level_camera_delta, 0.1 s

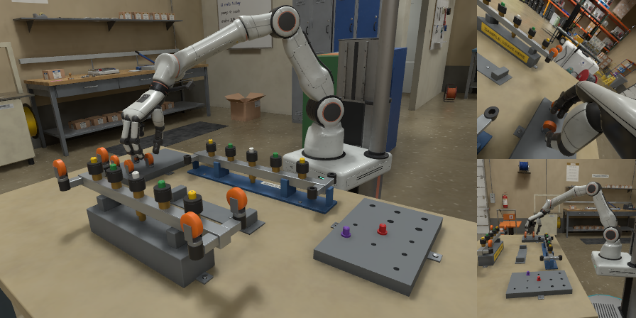R -311 323 1036, -4 100 -5, -63 -6 -77, 44, tips 21 34 176, 34 99 178, 9 99 178, -14 57 94, -30 55 84. Base. Camera 402, -2 33 94, 100 5 0

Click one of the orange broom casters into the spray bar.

R500508500500500500499t500499500i500500500m500500500r500500500l500500500 B500500500
